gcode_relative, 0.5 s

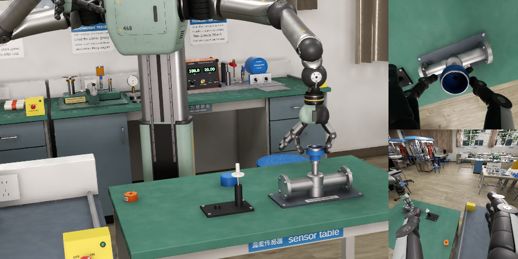R 508 -77 1427, 68 67 -29, 71 -70 7, 126, tips 0 -75 145, 23 74 147, 0 74 147, -23 74 147. L 467 655 961, -1 0 -100, -5 100 0, 61, tips 0 40 145, 23 -102 130, 0 -39 147, -23 -102 129. Base. Camera 2204 686 1437, -95 -23 -23, -22 97 -5

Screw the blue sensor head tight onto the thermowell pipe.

T2 G91 G1 X-0.9 Y0.2 Z-0.7 A-0.2 B0.1 C3.8 S58.2
T2 M100 (thumb) 0.0 -1.5 0.0
T2 M100 (middle) 0.0 1.6 0.0
